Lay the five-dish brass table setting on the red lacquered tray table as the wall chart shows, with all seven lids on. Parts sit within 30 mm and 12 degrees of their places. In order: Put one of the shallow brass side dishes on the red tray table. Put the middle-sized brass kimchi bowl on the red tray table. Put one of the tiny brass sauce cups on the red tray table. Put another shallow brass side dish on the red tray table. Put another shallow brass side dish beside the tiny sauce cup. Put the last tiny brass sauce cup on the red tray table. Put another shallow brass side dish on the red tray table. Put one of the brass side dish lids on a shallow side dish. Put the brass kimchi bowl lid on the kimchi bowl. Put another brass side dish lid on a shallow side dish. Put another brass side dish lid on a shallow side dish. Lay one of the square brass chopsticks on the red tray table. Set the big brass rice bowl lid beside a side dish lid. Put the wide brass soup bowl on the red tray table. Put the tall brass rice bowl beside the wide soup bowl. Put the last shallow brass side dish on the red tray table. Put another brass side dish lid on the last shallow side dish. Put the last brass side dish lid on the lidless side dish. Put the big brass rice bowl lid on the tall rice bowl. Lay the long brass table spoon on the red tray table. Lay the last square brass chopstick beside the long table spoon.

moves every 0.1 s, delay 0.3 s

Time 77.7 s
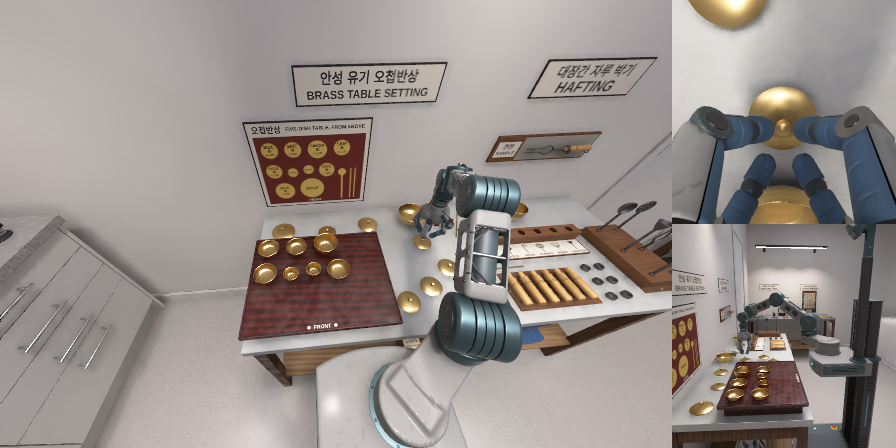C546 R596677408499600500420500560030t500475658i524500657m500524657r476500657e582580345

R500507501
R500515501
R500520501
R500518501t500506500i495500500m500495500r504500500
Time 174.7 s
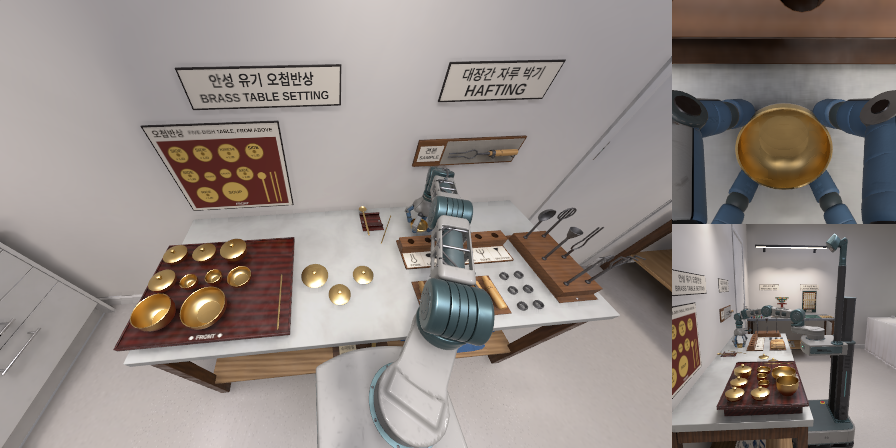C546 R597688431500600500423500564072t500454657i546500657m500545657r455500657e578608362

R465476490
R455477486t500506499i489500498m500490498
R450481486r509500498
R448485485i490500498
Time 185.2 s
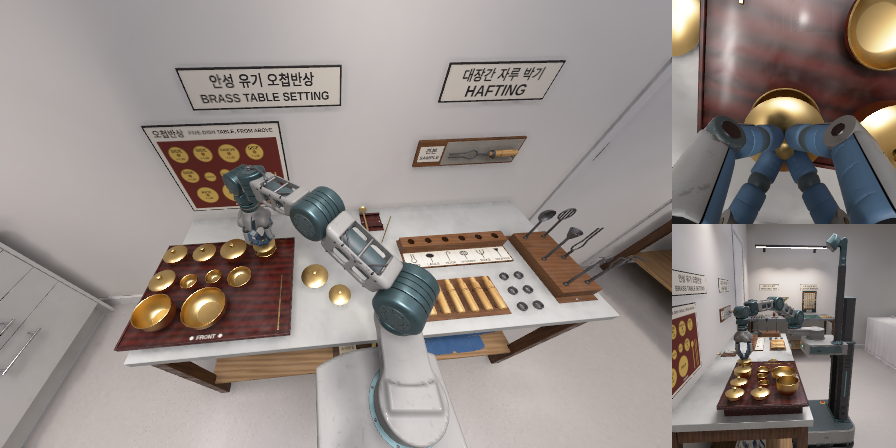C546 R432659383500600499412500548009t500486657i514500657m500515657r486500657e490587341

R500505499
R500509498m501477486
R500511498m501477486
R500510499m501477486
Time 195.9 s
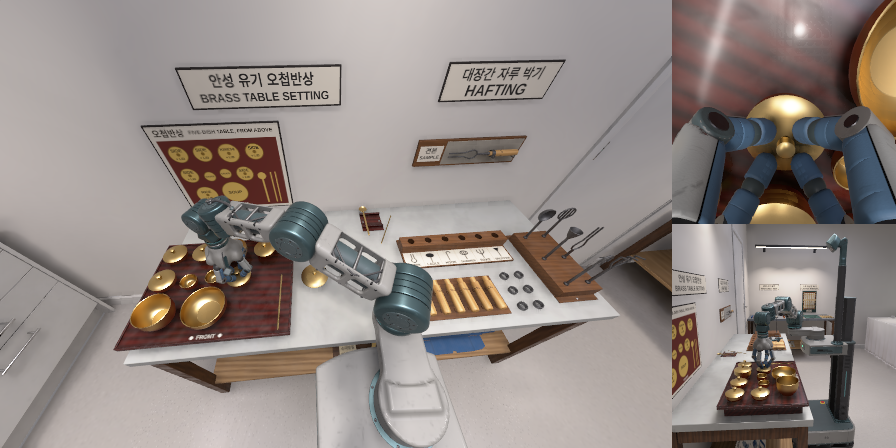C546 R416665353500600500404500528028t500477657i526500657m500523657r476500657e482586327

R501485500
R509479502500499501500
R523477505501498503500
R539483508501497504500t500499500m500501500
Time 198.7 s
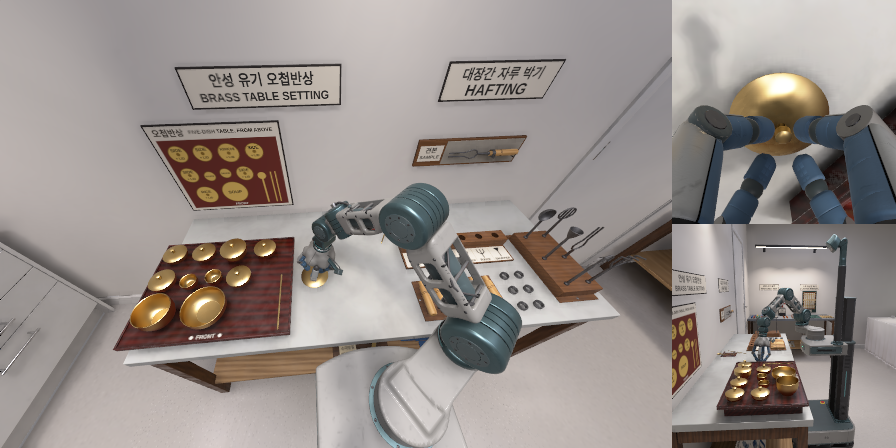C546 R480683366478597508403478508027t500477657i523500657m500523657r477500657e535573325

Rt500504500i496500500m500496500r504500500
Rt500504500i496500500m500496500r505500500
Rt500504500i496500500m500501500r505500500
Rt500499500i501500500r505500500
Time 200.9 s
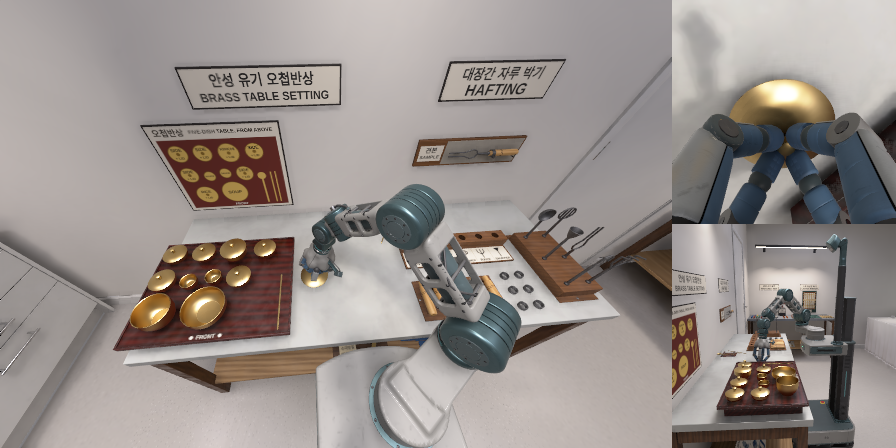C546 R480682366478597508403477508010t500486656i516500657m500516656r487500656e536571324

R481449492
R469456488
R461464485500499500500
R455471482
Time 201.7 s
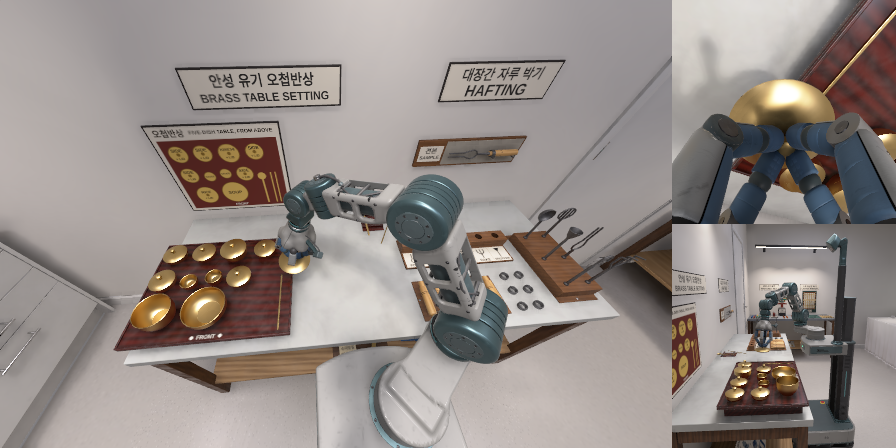C546 R461648358478597508403477507010t500486656i516500657m500516656r487500656e532563317

R448492480i478500487r518500489
R448494478
R448496479
R448498479500499500500
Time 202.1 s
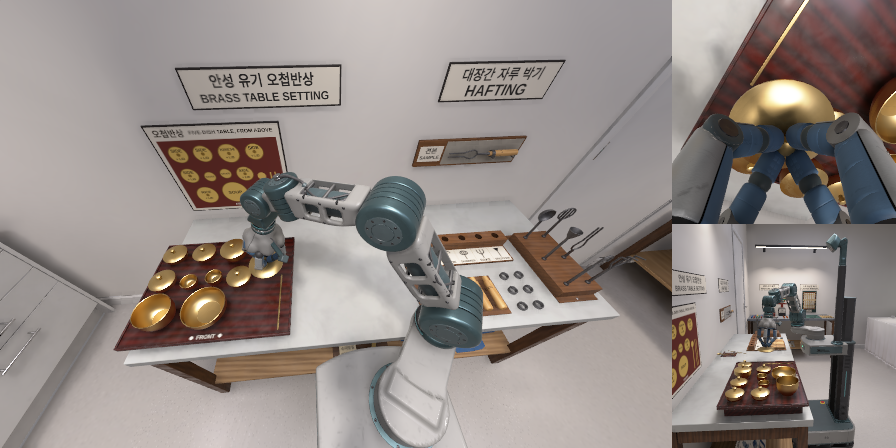C546 R440643350478597507403478506010t500486656i516500657m500516656r487500656e517566318

R448499479
R448501479501499501500
R448502479501499501500
R448503479e454521491
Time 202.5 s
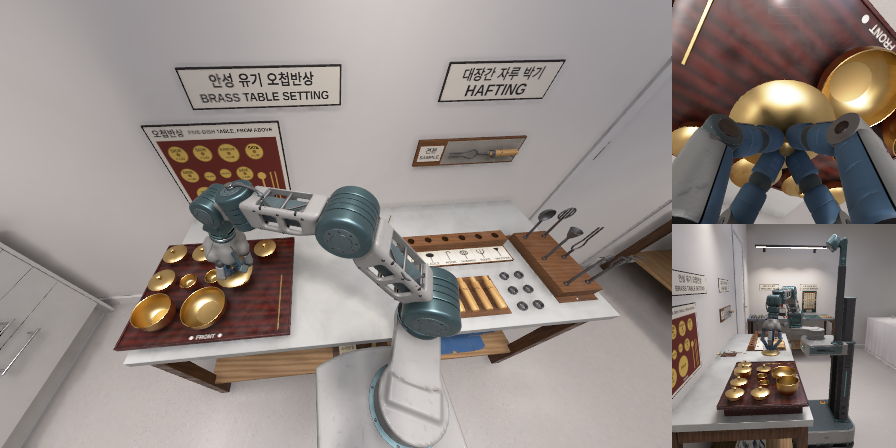C546 R418641341478597507403478505010t500486656i516500657m500516656r487500656e498571317

R448504479
R448505479
R448505479500499501500
R448508479
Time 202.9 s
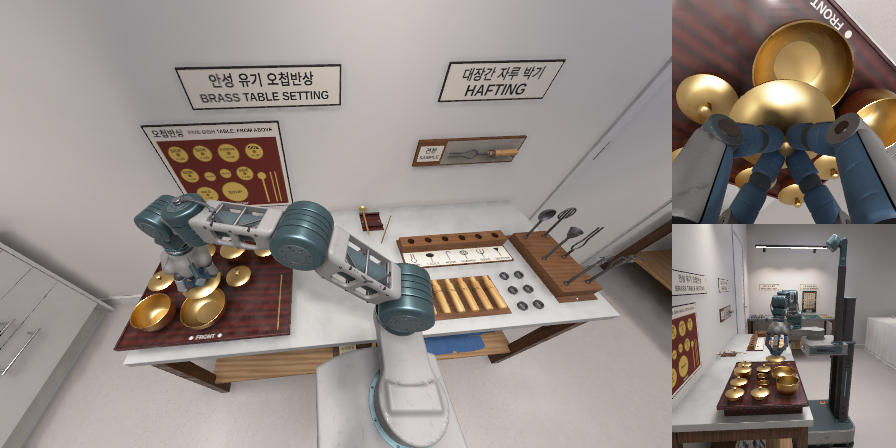C546 R396642332478597507403478504010t500486656i516500657m500516656r487500656e478579314

R451509480501499501500
R459510483
R470509487
R484505494t500511494i478499487m499479487r517499490
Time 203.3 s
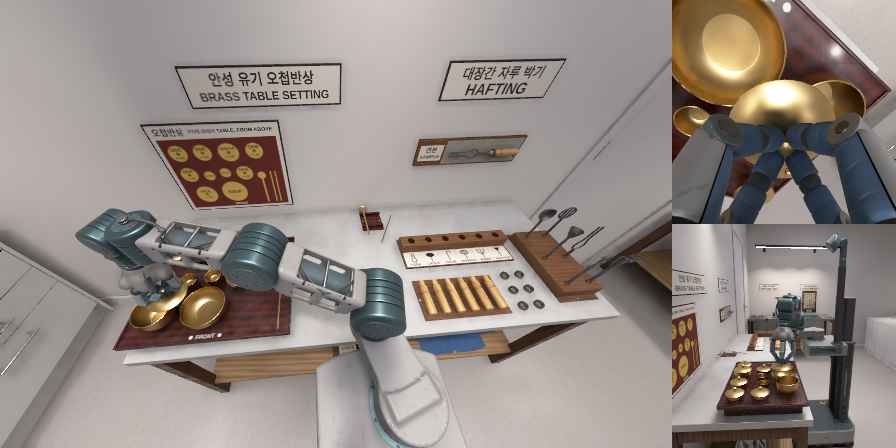C546 R374645324478597506403478504010t500486656i516500657m500516656r487500656e457587307

hold
hold
hold
hold
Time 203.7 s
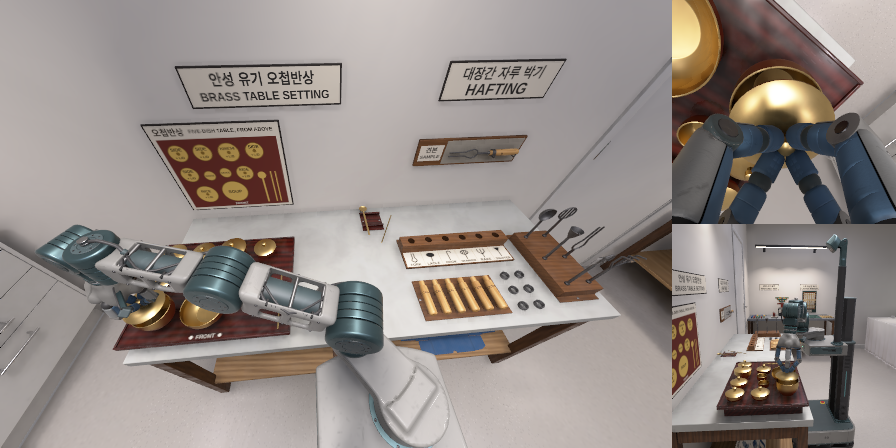C546 R364648319478597507403478503010t500486656i516500657m500516656r487500656e449592303

R503505499
R506509499
R505511499
R502509499
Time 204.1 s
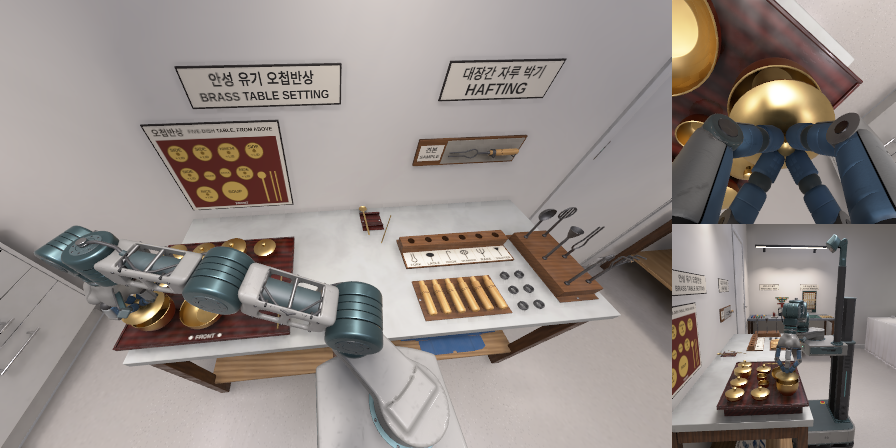C546 R363648319477597507403477503010t500486656i516500657m500515656r487500656e449592303

R501509499
R501508501
hold
hold
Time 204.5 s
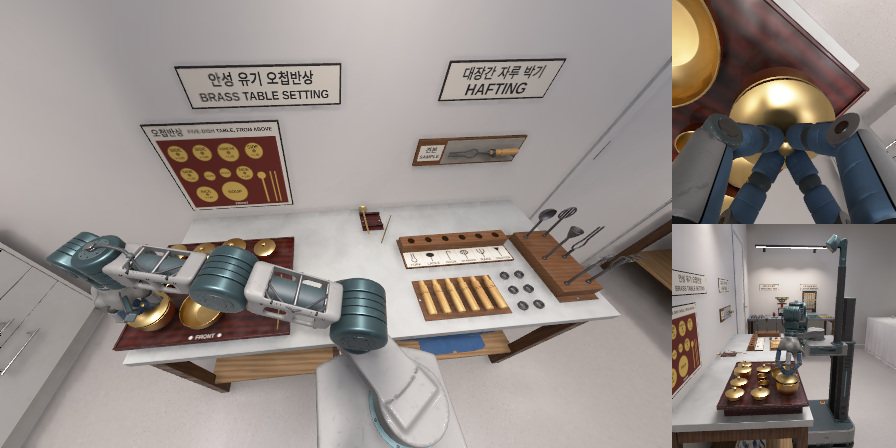C546 R365652319477597507403477503010t500486656i516500657m500515656r487500656e451592304

hold
Rt500506497i489499494m499489494r509499495
Rt500499500i501500500m500499500r501500500
Rt500498500i502500500m500502500r498500500
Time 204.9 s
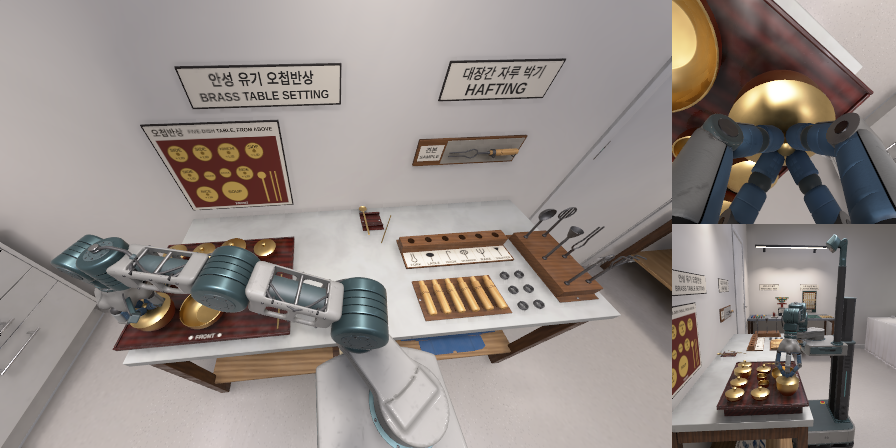C546 R365654319477597507403477503012t500486656i517500657m500517656r486500657e451593304

Rt500496500i504500500m500504500r496500500
Rt500494501i505500500m500506500r492500500
Rt500492501i506500500m500506500r491500500
Rt500491502i504500500m500503500r494500500
Rt500491502
Rt500491503i500500501m500500501r499500501
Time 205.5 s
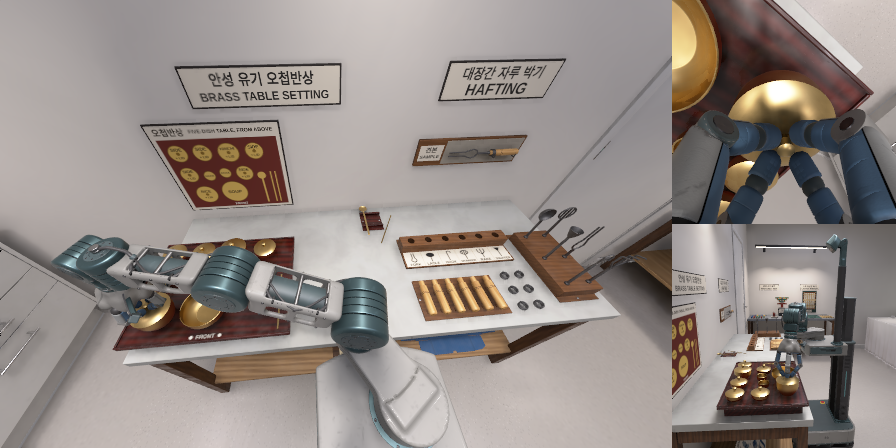C546 R365654319477597507403477503021t500482656i522500657m500522657r480500657e451593304

hold
R501497500t500493503
R503488502t500493503e501498501
R512482509500501499500
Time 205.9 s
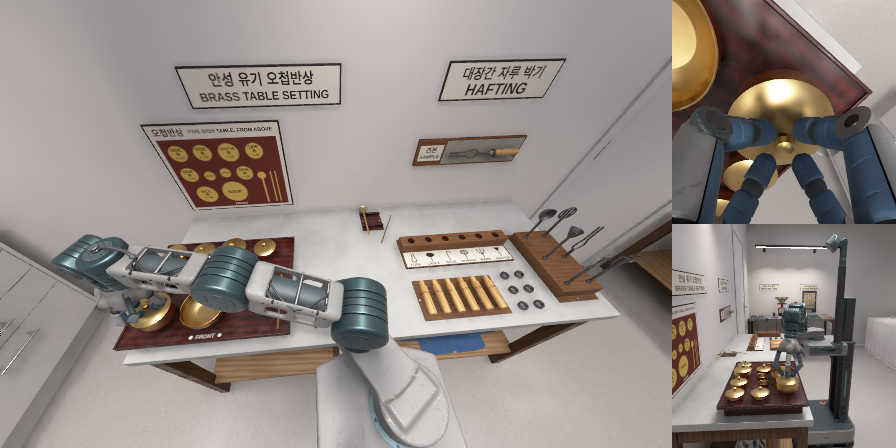C546 R365653319477597507403477503027t500477656i523500657m500523657r476500657e451593304

R528481520499503499500t500502500
R541486529499505499500t500504499i501500500m500501500r499500500
R546492534499505499500
R547498533499505498500
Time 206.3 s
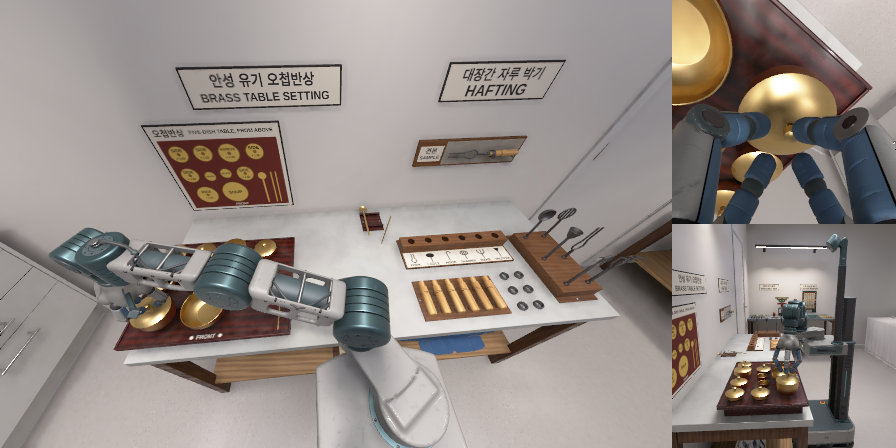C546 R370648323478597507403478505033t500471659i523500658m500523658r476500658e456590307

R546501533499505498500e541490520
R547502534499505498500
R547503534499505498500
R547504534499505498500
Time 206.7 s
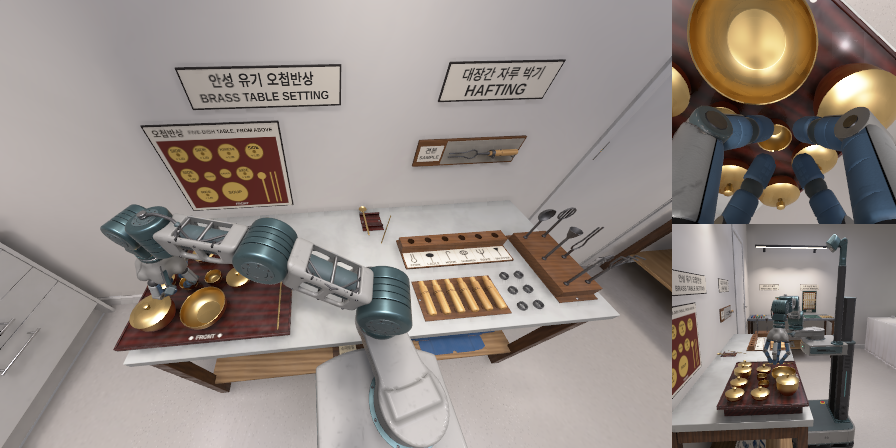C546 R390646336480598508403479512031t500475658i524500658m500524658r475500658e473583316

R546505533499505498500
R547506534498506498500
R546506533498505499500e534496515
R547507534499505498500
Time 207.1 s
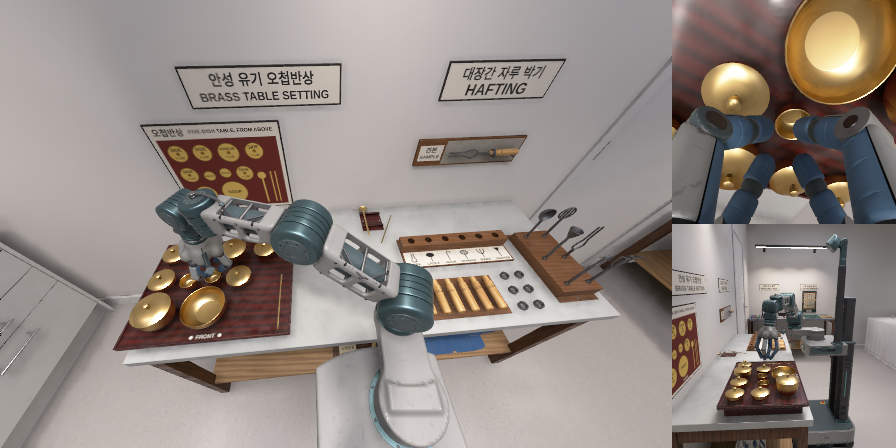C546 R409648351483598509404482520031t500475658i524500658m500524658r475500658e488578322

R547506533499505498500
R546507533499505498500
R546508534499505499500
R546508534499506499500
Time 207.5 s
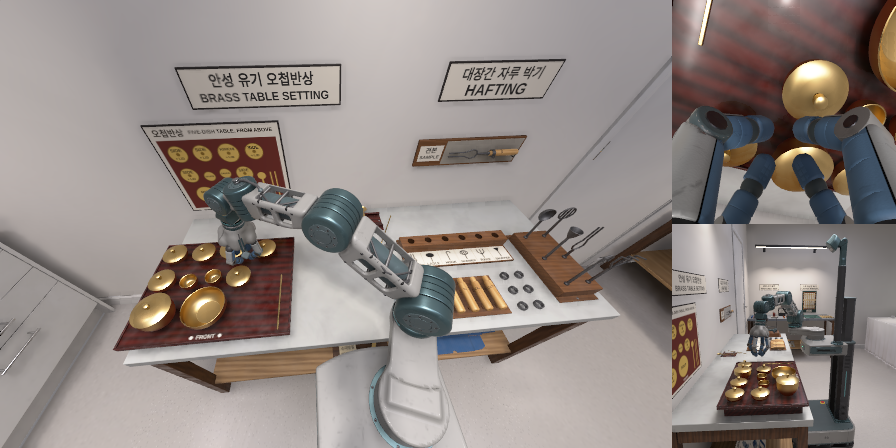C546 R429651365486599508405484527031t500475658i524500658m500524658r475500658e502576328

R546508534499506498500
R546508533499505498500e524502512
R546509533500505498500e523503511
R547509533500505498500e523505511
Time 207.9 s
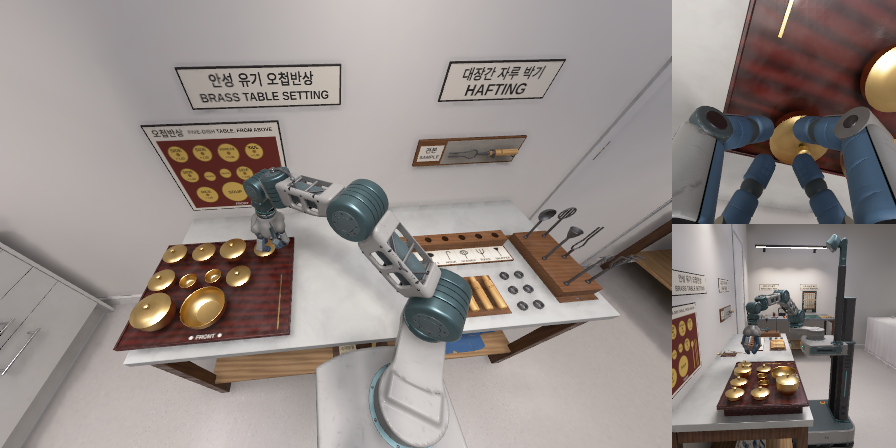C546 R448654379488599508407486535031t500475658i524500658m500524658r475500658e513575333

R546510533499505498500
R546510533499505499500
R545509533500505499500
R546510533500506499500
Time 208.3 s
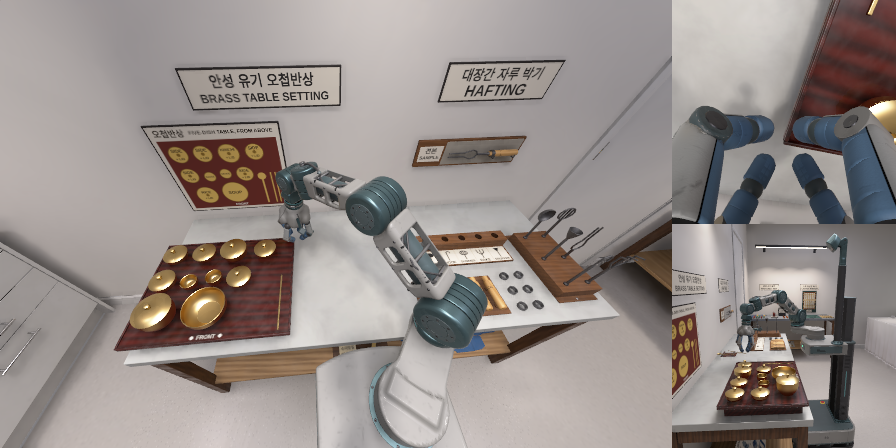C546 R468659393491599507410489542031t500475658i524500658m500524658r475500658e523577338

R545510533499506498500
R546510534499505498500
R545511533500505498500
R545511533500505499500
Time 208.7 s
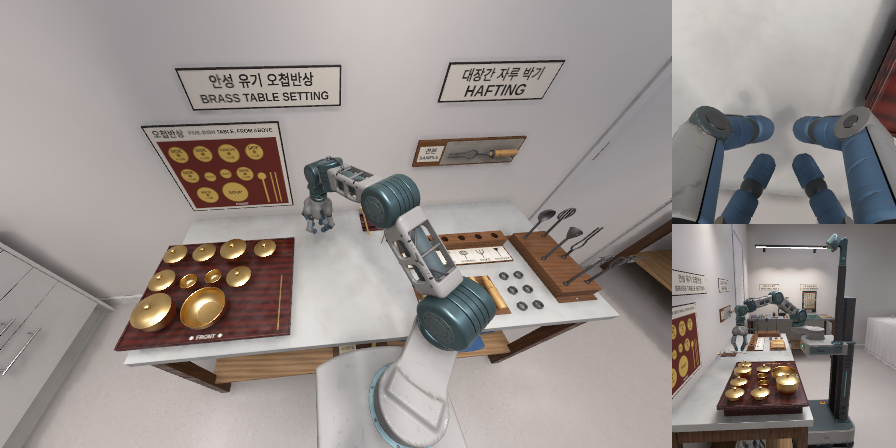C546 R487663407493600507413491549031t500475658i524500658m500524658r475500658e531580345

R545511533499505499500e517518519
R546511533500505498500
R546512533500505498500
R545512533500505499500
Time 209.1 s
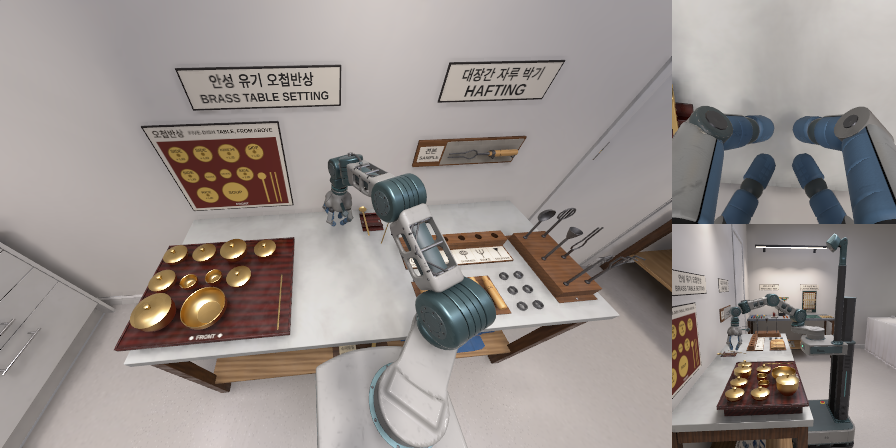C546 R506667421495600506417493555031t500475658i524500658m500524658r475500658e538585353

R545513533500505499500
R540512529500505498500
R532511523500504498500
R520509515
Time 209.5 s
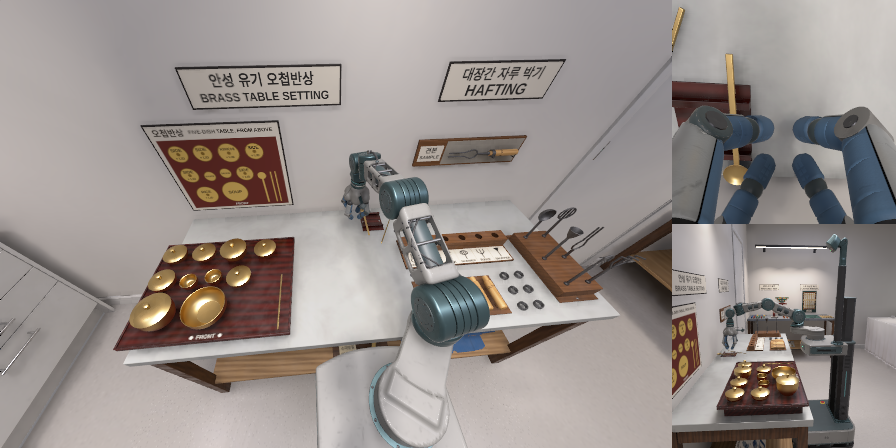C546 R525672435498600505421495561031t500475658i524500658m500524658r475500658e543594362

R509505507
hold
R499499500500501500500
R500500500500501500500
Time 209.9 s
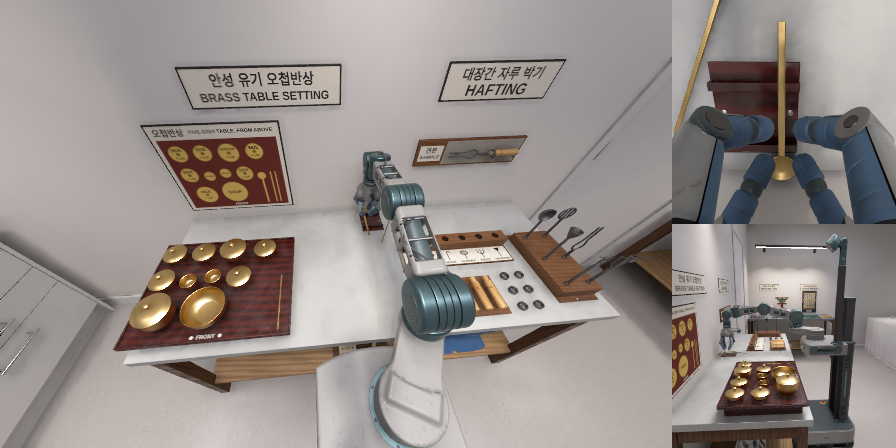C546 R535676441499600505423496564031t500475658i524500658m500524658r475500658e545600367

hold
hold
R501509502
R501520503
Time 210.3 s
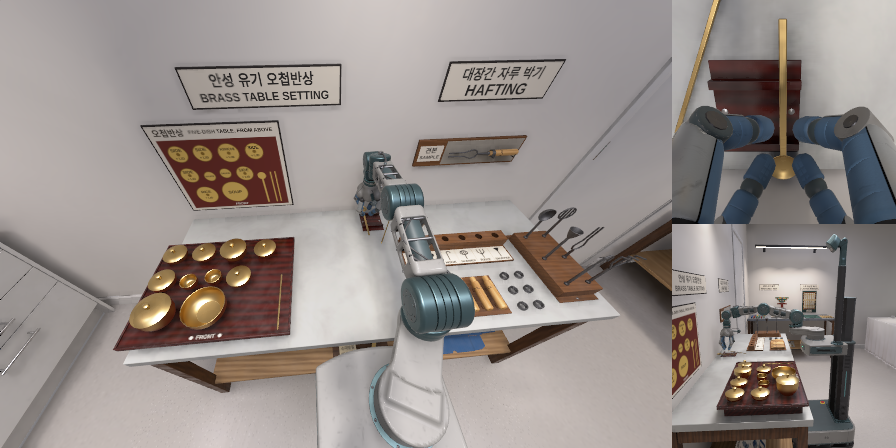C546 R535676441499600505423496564031t500475658i524500658m500524658r475500658e545600367

R501528503
R500527501e500517503
R500521500
R500514500
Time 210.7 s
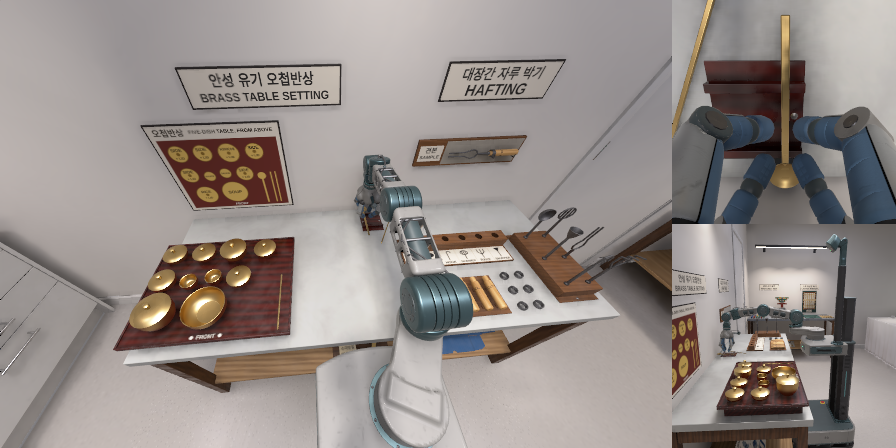C546 R535683442499600505423496564031t500475658i524500658m500524658r475500658e544605368

R499507500
hold
Rt500501500
Rt500507500i494500500m500493500r507500500
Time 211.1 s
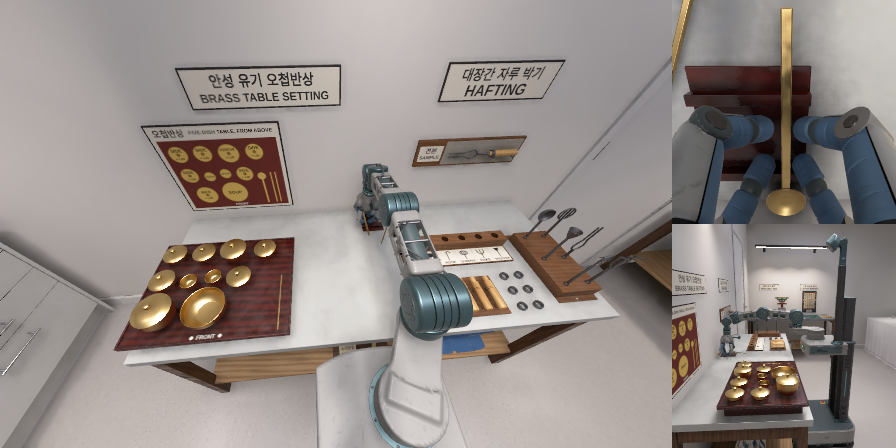C546 R535690442499600505423496564031t500475658i524500658m500524658r475500658e544609369

Rt500511500m500489500r511500500
Rt500506500m500494500r506500500
Rt500506500i494500500m500494500r506500500
Rt500502499i498500499m500497499r503500499
Rt500511494i485500492m500483491r516500491
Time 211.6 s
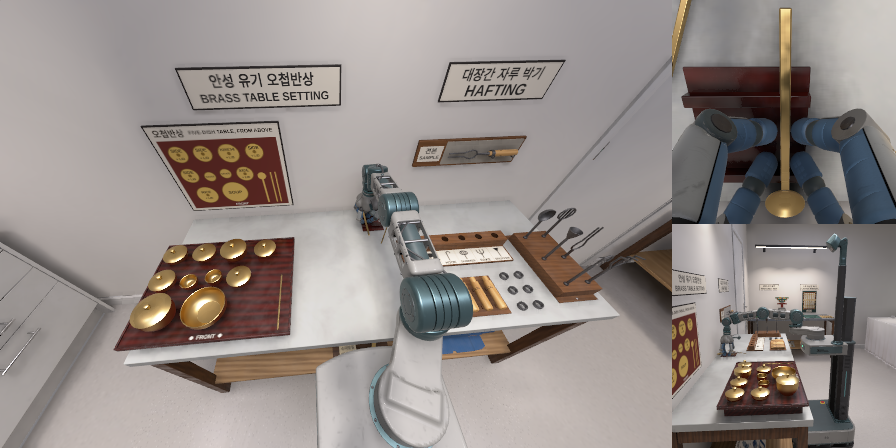C546 R535690442499600505423496564017t500482658i520500658m500518658r482500658e544609369

Rt500518489i474500483m500472482r528500482
Rt500518489i473500483m500472481r528500482
Rm500472481
Rt500519488i471500480m500469478r530500479
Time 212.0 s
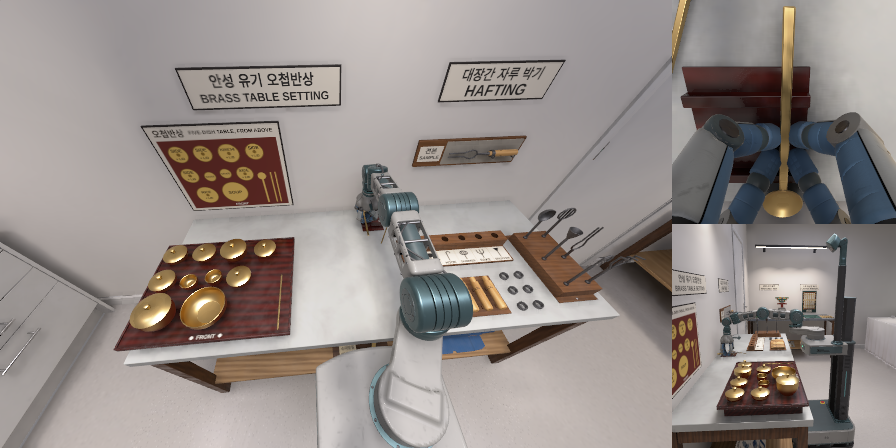C546 R535690442499600505423496564010t500486656i516500657m500515657r485500657e544609369

Rt500520488i469500479m500467477r532500478
Rt500520487i469500478m500466476r532500477
R498495498t500521487i468500478m500466475r533500476
R495486495
R487478486
R477475474
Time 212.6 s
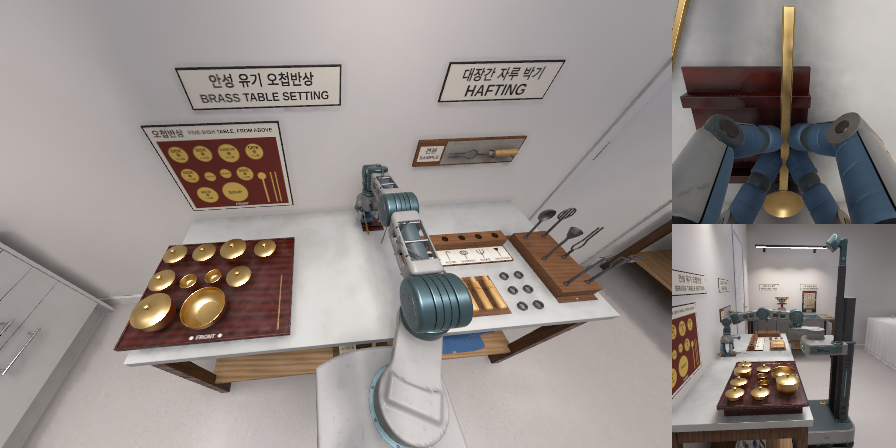C546 R535690442499600505423496564009t500487656i515500656m500515657r486500656e544608369

R468476465
R465480462e493470474
R463484461499500500500e491476474
R463486459
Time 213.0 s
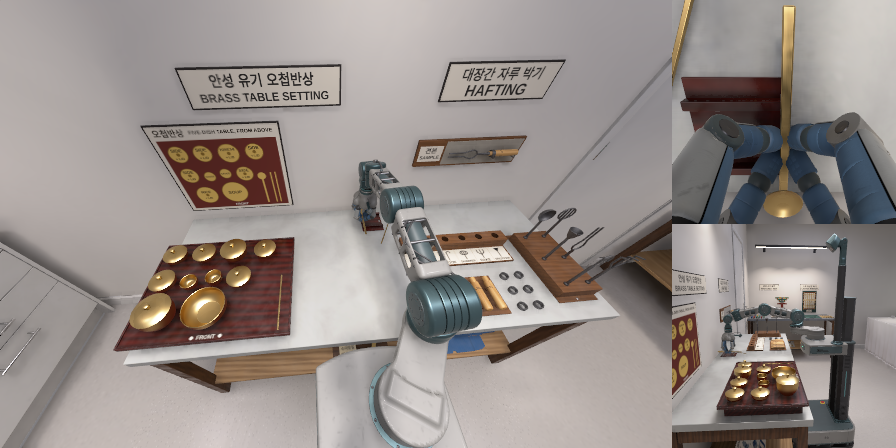C546 R528681435499600506423496564009t500487656i515500656m500515657r486500656e543595361

R462487459
R463489459
R463491460
R463492460
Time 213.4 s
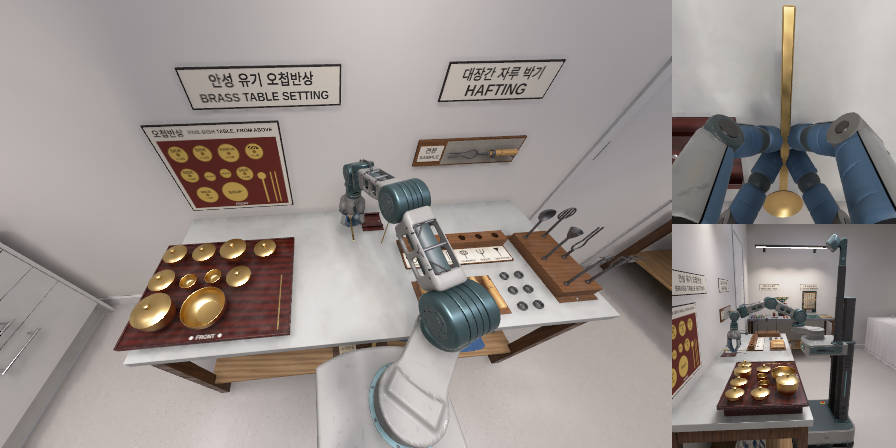C546 R513674418500600506423496564009t500487656i515500656m500515657r486500656e539585350

R462492459
R461493459499500500500
R462494459e485492480
R462494459e485496481
